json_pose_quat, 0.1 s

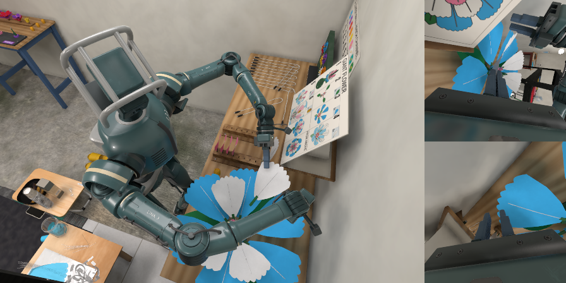R 645 -57 1044, 27 37 -89, -47 -75 -46, 20. L 503 71 1069, 24 -77 -59, -19 -63 75, 1. Base. Camera 453 -434 1877, -19 56 -81, 96 28 -3
{"right": {"position": [0.645, -0.057, 1.044], "rotation": [0.225, -0.932, 0.273, -0.081], "gripper": 0.020}, "left": {"position": [0.503, 0.071, 1.069], "rotation": [0.428, 0.890, -0.035, 0.150], "gripper": 0.001}, "base": [0.000, 0.000, 0.000]}

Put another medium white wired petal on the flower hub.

{"left": {"position": [0.502, 0.036, 1.044], "rotation": [0.448, 0.884, 0.022, 0.129], "gripper": 0.000}}
